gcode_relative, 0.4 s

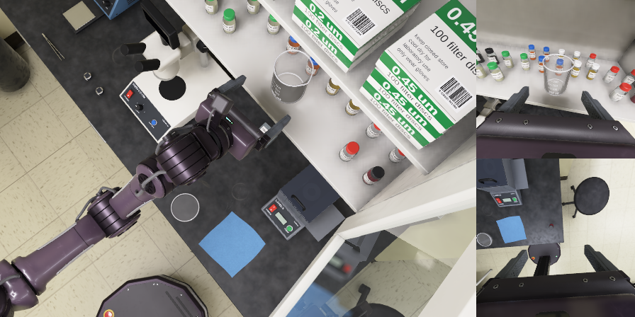R 540 -226 366, 0 0 -100, 0 -100 0, 110. L 712 183 642, 88 10 -46, 11 -99 0, 102. Camera 489 -17 1400, 16 18 -97, 77 -64 0

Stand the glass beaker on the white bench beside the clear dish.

T2 G91 G1 X21.3 Y2.0 Z-1.3
